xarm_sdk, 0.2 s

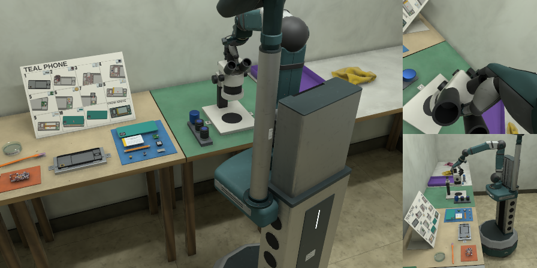R 457 -144 269, -7 -5 -100, 96 -27 -5, 64, tips 14 9 125, 21 88 126, 4 89 126. Base. Camera -702 820 947, 68 -47 -56, -58 -81 -2
arm.set_servo_cartesian([456.7, -143.6, 269.1, -177.2, 4.0, 74.5])
arm.set_gripper_position(567)
arm.move_thumb(14.1, 9.3, 124.5)
arm.move_index(20.8, 88.1, 125.9)
arm.move_middle(3.6, 88.5, 125.9)
base.move(0.0, 0.0, 0.0)

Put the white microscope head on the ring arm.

arm.set_servo_cartesian([456.1, -142.9, 268.0, -177.2, 3.9, 74.5])
arm.set_gripper_position(435)
arm.move_thumb(14.8, 40.3, 118.7)
arm.move_index(20.2, 68.2, 124.7)
arm.move_middle(3.9, 75.5, 124.1)
